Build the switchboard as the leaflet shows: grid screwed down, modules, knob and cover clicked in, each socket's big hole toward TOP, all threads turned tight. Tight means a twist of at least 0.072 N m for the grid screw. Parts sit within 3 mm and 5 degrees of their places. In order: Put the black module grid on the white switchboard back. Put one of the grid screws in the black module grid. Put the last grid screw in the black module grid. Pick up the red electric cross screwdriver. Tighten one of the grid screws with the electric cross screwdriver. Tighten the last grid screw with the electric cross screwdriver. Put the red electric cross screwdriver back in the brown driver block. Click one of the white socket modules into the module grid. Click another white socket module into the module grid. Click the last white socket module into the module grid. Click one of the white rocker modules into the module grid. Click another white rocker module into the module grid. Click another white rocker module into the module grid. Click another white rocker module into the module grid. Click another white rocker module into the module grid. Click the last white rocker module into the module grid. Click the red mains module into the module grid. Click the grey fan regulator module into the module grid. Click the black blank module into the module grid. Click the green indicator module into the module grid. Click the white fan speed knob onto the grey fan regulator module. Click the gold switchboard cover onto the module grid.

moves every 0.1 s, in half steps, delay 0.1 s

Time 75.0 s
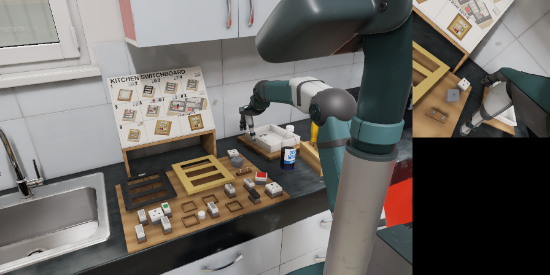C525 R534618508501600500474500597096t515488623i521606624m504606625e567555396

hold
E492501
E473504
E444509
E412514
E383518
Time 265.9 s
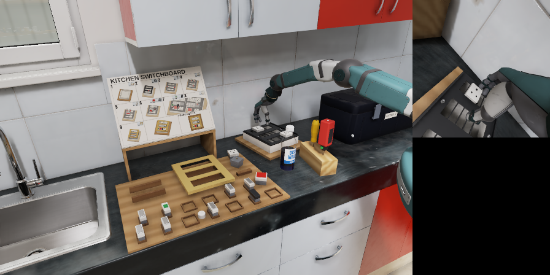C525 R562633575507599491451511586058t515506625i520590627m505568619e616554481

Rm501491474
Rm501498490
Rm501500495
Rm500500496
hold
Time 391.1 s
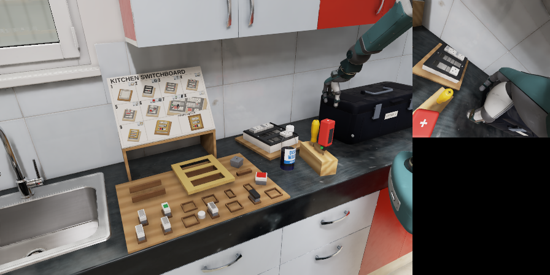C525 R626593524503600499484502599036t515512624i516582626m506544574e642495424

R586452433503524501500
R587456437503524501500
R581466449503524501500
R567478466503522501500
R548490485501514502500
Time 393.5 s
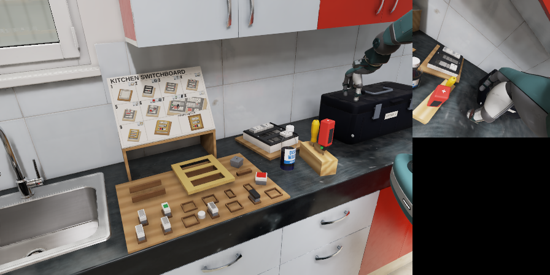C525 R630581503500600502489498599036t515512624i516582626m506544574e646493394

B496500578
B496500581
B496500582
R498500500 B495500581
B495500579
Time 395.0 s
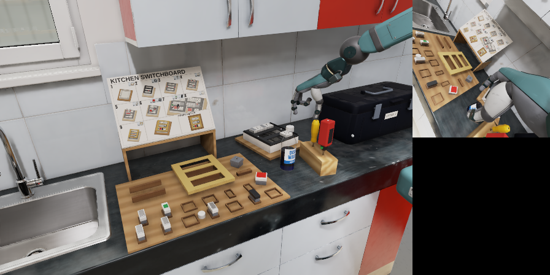C525 R576581462499600501430498572036t515512624i516582626m506544574e655493386

hold
B501500500
B506500501
B513500501
B522500501
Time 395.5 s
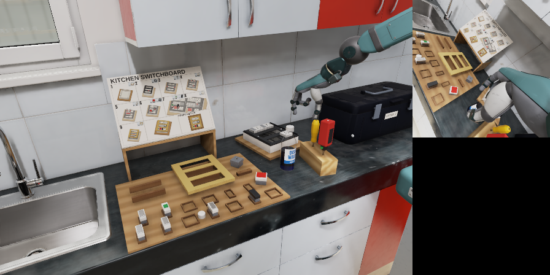C525 R575581462499600501430498571036t515512624i516582626m506544574e654493385

B531500501
B540500501
B547500501
B553500502
B559500502
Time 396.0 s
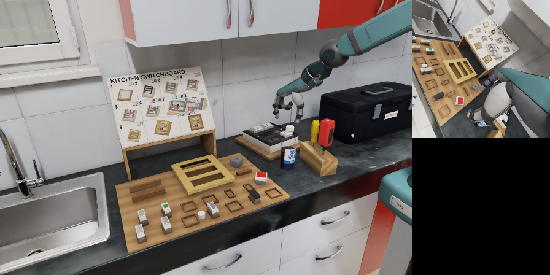C525 R556581453499600501430498571036t515512624i516582626m506544574e638493379

B564500503
B567500504
B570500504
B572500504
B573500504
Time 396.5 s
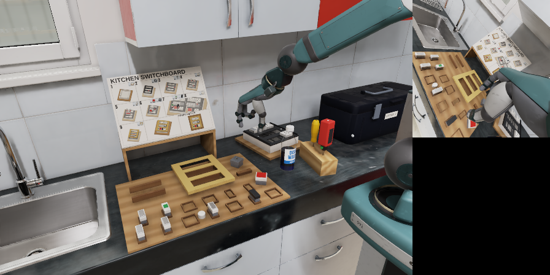C525 R523581439499600501429498570036t515512624i516582626m506544574e608493365

B573500504
B571500504
B567500504
B563500504
B559500504
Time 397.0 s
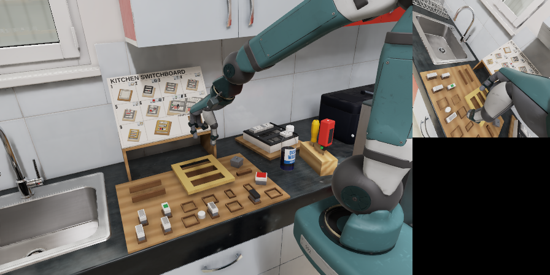C525 R488581423499600501428498569036t515512624i516582626m506544574e573493350

B554500504
B548500503
B540500502
B532500502
B523500501
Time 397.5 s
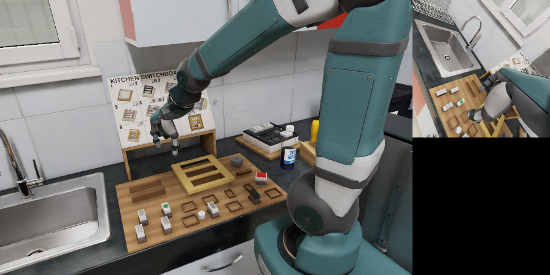C525 R464581411499600502427498568036t515512624i516582626m506544574e549493339

B514500501
B506500500
hold
hold
hold
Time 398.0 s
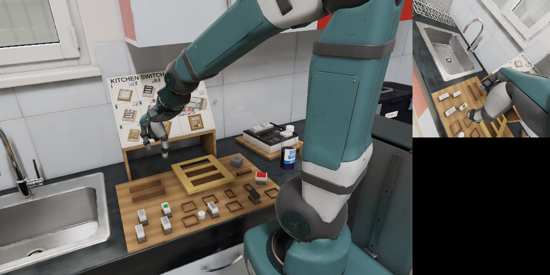C525 R460581409499600501427498568036t515512624i516582626m506544574e542493336

hold
R513516509500504500500
R528532519500510500500
R544550531500514500500
R556562539500518500500
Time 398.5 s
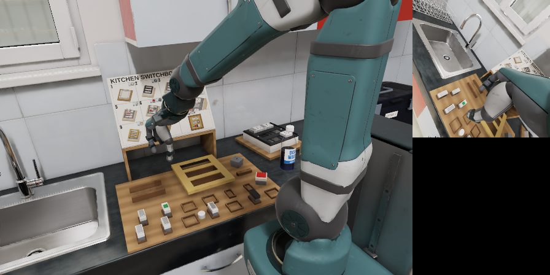C525 R463586411499600501430498572036t515512624i516582626m506544574e542493336

R564570541500520500500
R567572544500522500500
R568574547500522500500
R569574548501522498500
R570574546501522498500
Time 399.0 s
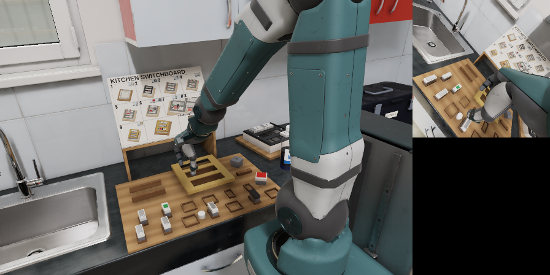C525 R479604422499600501445499584036t515512624i516582626m506544574e535493344

R570574546501522498500
R569572545501522498500
R564566541503520499500
R552552534503516499500
R540536523501512498500
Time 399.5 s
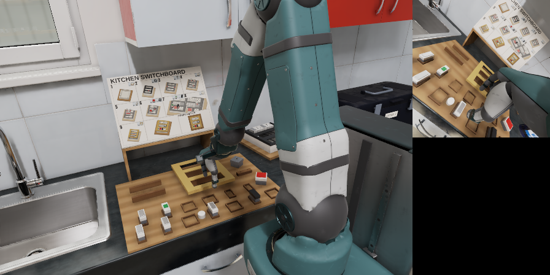C525 R495623432499600501462498592036t515512624i516582626m506544574e528496361

R524518514
hold
hold
hold
hold
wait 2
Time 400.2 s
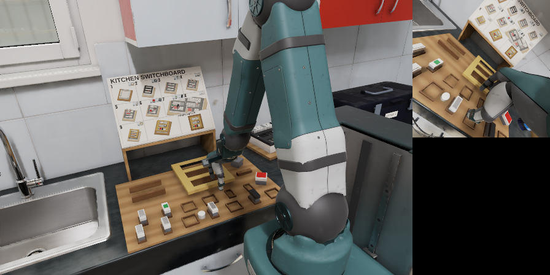C525 R499626435500600502465498594036t515512624i516582626m506544574e528498367

hold
hold
R498500499
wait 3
R494520501500500500500
R489544502500498500500
R483568503500496500500
R482578502500496500500
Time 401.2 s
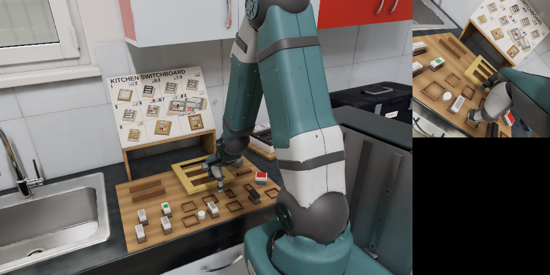C525 R498630435500600501464498593036t515512624i516582626m506544574e526499372

R484570501
R487550501502498501500
R493526500
hold
hold
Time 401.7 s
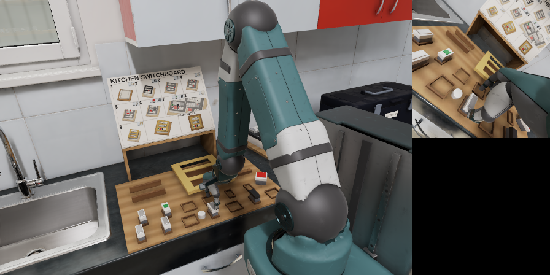C525 R494645435499600502462498592036t515512624i516582626m506544574e518509386

hold
hold
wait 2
R501516498
R503530499499498497500
R502534501
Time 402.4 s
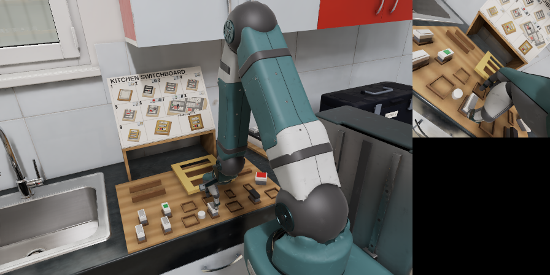C525 R494647435499600502462498592036t515512624i516582626m506544574e518510388

R500530500500500500500
R500520500
hold
R500500500
hold
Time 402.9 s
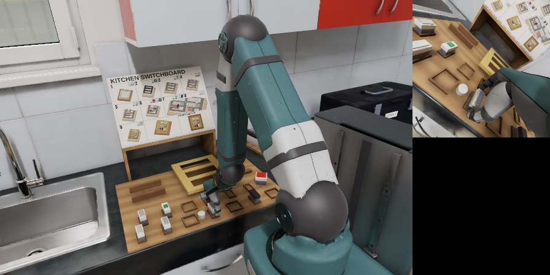C525 R494653436500600502461498592036t515512624i516582626m506544574e516514393

hold
hold
Rt500510500i500490500
Rt500503500i500497500
Rt500503500i500497499
Rt500499500i500498499
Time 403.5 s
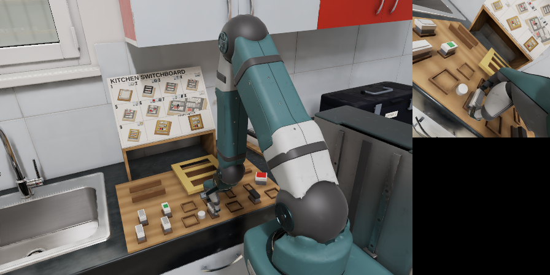C525 R494653435500600502461498592028t515517624i516577626m506544574e516514393

Rt500504500i500493499m500500499
Rt500506499i500491499m500500497
Rt500501500i500501500m500500501
Rt500505499i500498500m500500501
Rt500507499i500496499m500500498
Rt500506499
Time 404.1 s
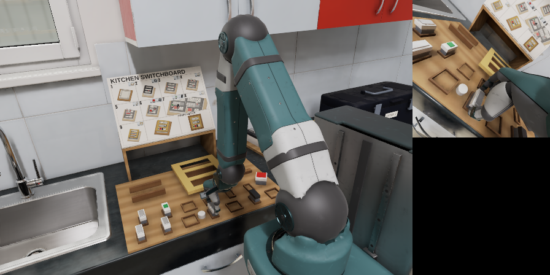C525 R494653435500600502461498592027t515517624i515575625m506544574e516514393

Rt500506499i501493499
Rm500500497
R500496500m500500497
R500488500m500500497
R500474500m500500497
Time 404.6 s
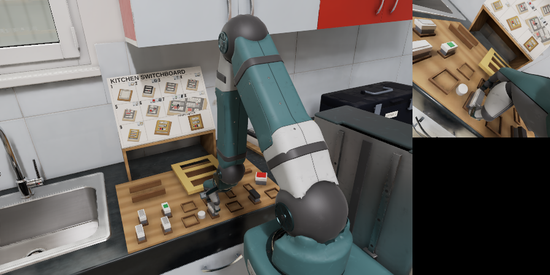C525 R494653435500600502461498592026t515518624i516574625m506544569e516514393

R501456498
R499438502
R497424505m500501498
R485426521500498500500
R467438548500496500500
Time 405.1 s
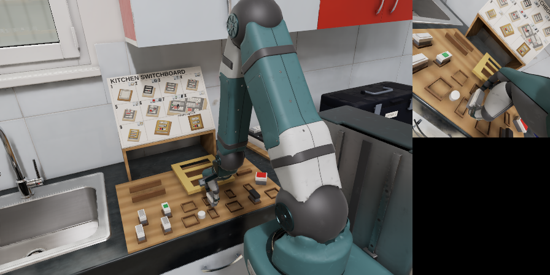C525 R494640436500600502461498592026t515518624i516574625m506544565e521505381

R450450572498496499500
R444458585498496499500
R443462587500496500500
R441462586502496501500
R441462586502496501500
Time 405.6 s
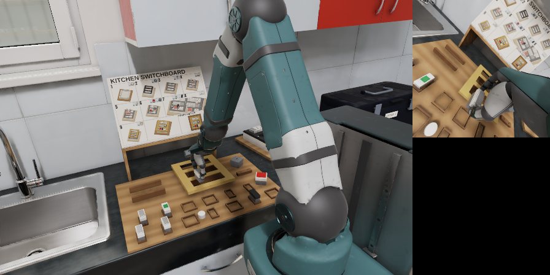C525 R482626454500600501458499591026t515518624i516574625m506545564e520504379

R441464586
R442464584502498501500
R444466581502498501500
R452470569
R464478553502498501500
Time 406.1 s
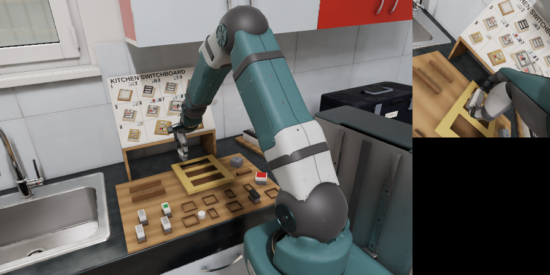C525 R467617476500600501456499590026t515518624i516574625m506545564e514511388

R477486533
R490492515
hold
hold
R501500498
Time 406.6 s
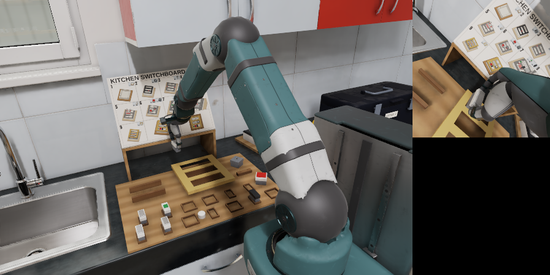C525 R461613484500600501455498589026t515518624i516574625m506545564e512515392

hold
hold
hold
B498500500
B493500500
B485500499
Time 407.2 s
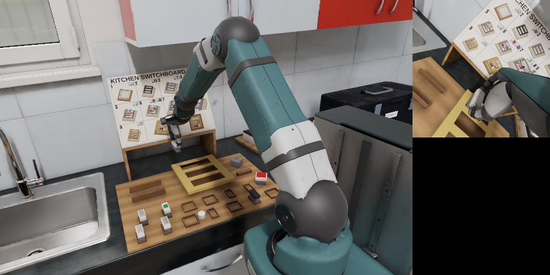C525 R462614484499600502455498589026t515518624i516574625m506545564e512515392

B477500499
B468500499
B461500498
B454500497
B448500497
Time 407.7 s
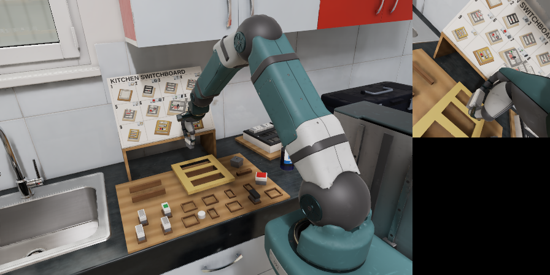C525 R477614491499600502455498589026t515518624i516574625m506545564e524515398

B442500497
B437500497
B433500497
B430500496
B428500496
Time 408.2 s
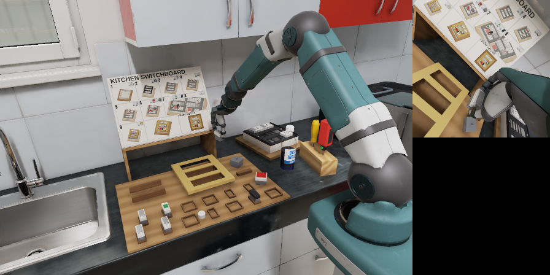C525 R507614505499600502456498590026t515518624i516574625m506545564e553515411

B427500496
B427500496
B427501496
B429501496
B431500498
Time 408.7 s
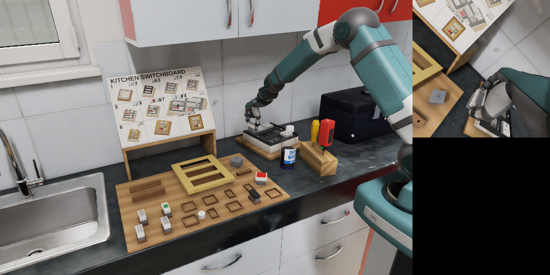C525 R545614522499600502458498591026t515518624i516574625m506545564e589515427

B435500499
B440500498
B445500497
B451500498
B458500497
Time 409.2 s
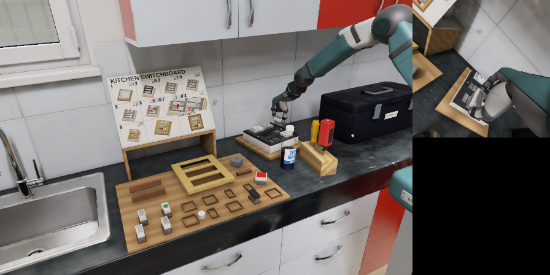C525 R575614535499600502458498591026t515518624i516574625m506545564e620515440

B465500498
B472500498
B480500499
Rt501506500 B489500500
hold
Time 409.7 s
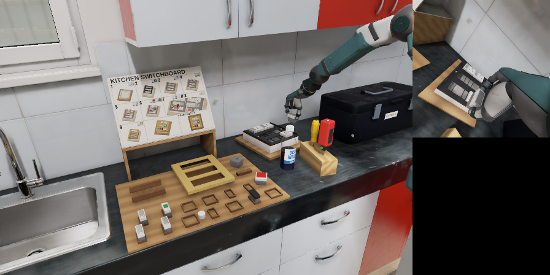C525 R591613542499600502459498591026t515518624i516574625m506545564e636515447

hold
hold
hold
R487506513
R469514528500498500500
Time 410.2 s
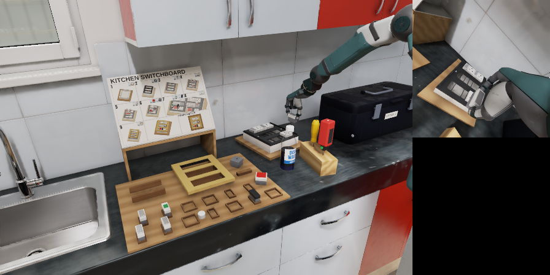C525 R591614542499600502459498591026t516518625i516574625m506545564e637515448

R451522545502496501500
R442528558502494501500
R435530563502494501500
R431532565502494501500
R432530563503496502500
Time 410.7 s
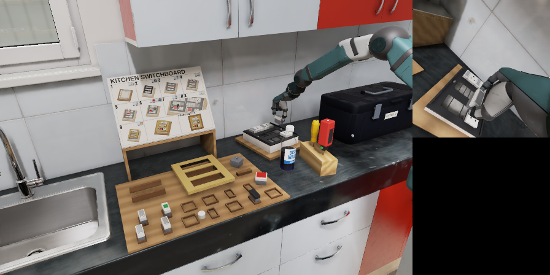C525 R576620555499600502455498589026t516518625i516574625m506545564e630528457

R438528558503496502500
R451522545
R465516533503498502500
R482508517
R494502506
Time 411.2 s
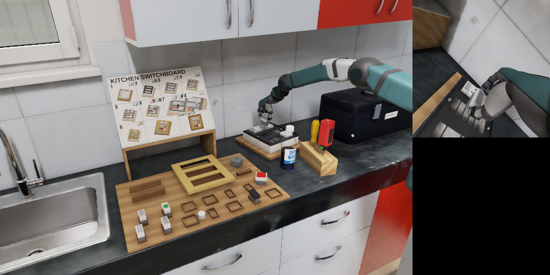C525 R563626567498600503453497588026t516518625i516574625m506545564e622551466

hold
hold
hold
hold
R500498500
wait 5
R502500501
hold
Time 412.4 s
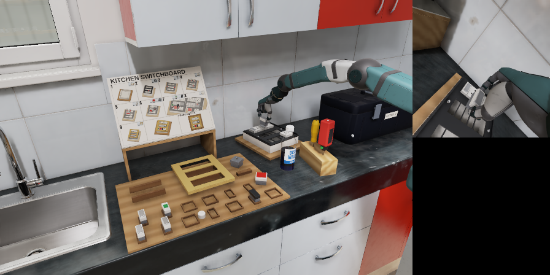C525 R563626568498600504453496588026t516518625i516574625m506545564e622552467

hold
hold
R495512492501498498500
R490526486501494498500
R486538482500492496500
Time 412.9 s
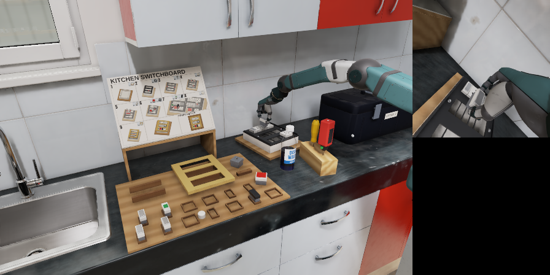C525 R563628567498600504451496587026t516518625i516574625m506545564e622553467

R484544480500492496500
R490540486
R495534492
R499526497
R498520499
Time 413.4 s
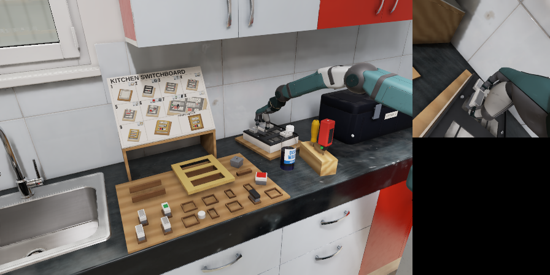C525 R560638564500600504448497585026t516518625i516574625m506545564e620556467

R498518499
R500516500
R500510500
hold
hold
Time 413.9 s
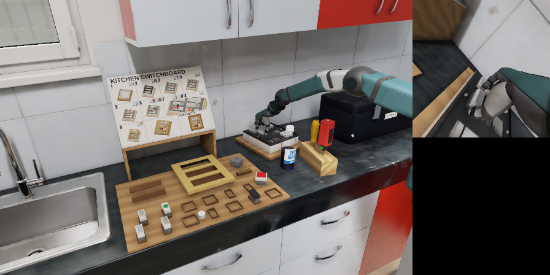C525 R560641564500600504448497585026t516518625i516574625m506545564e619558467

R500508500t500511498i501490498m500500501
R500514500t500518497i501484497
R500518500t501519496i502483496m500500499
R500520500500500500500t501519496i502483496
R500518500
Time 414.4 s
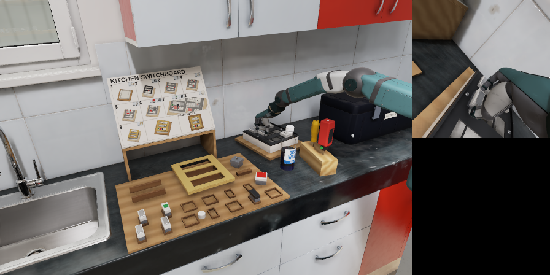C525 R560643564500600504448496585025t515519624i515573625m506545564e619559467

Rm500500499
Rt501519496
hold
Rt500514498i501487498
Rt500505499i500496499
Rt500499500i500501500
Rt500497500i500503500
Rt500495500i500505500
Rt500494500i500507500m500499505
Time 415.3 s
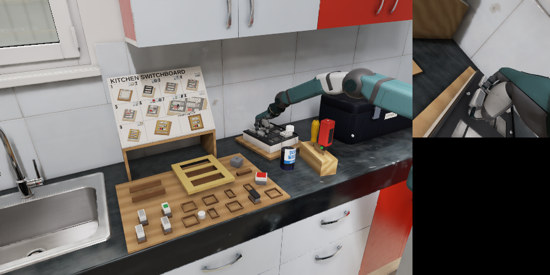C525 R560644564500600505448496585028t515517624i515575625m506545563e619560468

Rt500493500m500498507
Ri500503501m500498508
R501506498t500494501m500500506
R501502498t499494501m500501504
R501496498t499494501
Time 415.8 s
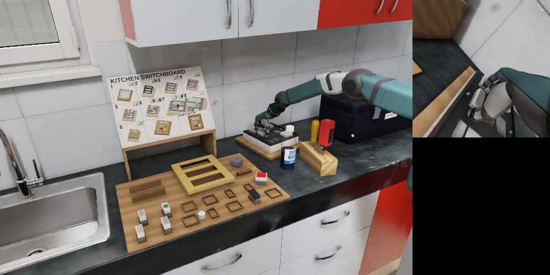C525 R560644564500600504448496585033t515514624i515582625m506543571e619560468

R501480498
R501464498500500500500t500499500m500500501
R510464488493500496500t500503500
R517474477488500493500
R521486471485500490500t500503500
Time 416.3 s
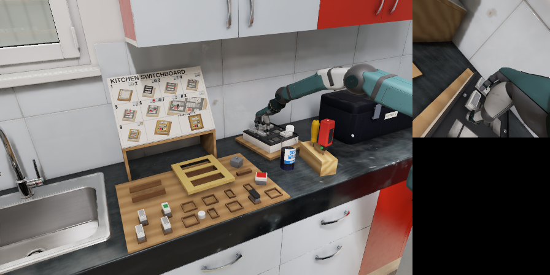C525 R561639563501600503448498585039t515509625i515581626m506544574e620556467

R521494471484500492500
R513502482490500494500
R504512493495500497500
R501520498
R500526500
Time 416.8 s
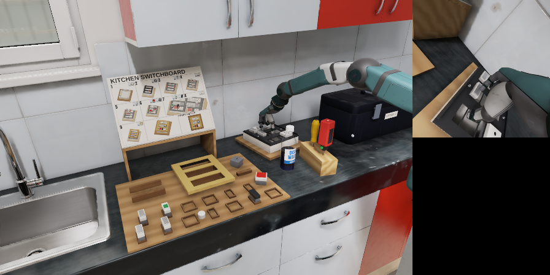C525 R565638557507600493448510585036t515512625i515581626m506544574e620552466

R501536498
R501540498
R501530498
R505530496
Ri500503500
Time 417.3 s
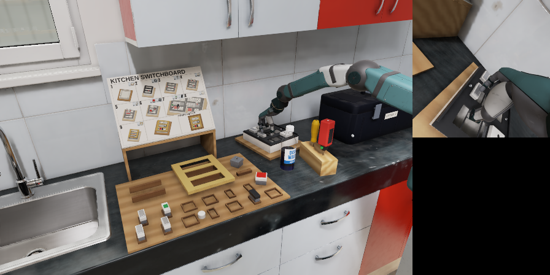C525 R564640558506600495448507585035t515512625i515579625m506544574e620554466

hold
R505524496i500504501
R505504496i500505501
R506480494
R511450486i500503501
